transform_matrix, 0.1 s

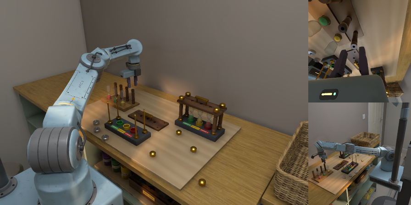R 680 337 136, 0 0 -100, 98 -18 0, 31. Base. Camera -135 -514 614, 67 59 -45, 65 -76 -1
matrix: 0.182 0.983 -0.002 0.680 0.983 -0.182 0.002 0.337 0.002 -0.002 -1.000 0.136; gripper: 0.031
base: 0.000 0.000 0.000

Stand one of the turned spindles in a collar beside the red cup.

matrix: 0.178 0.984 -0.005 0.678 0.984 -0.177 0.004 0.336 0.003 -0.006 -1.000 0.125
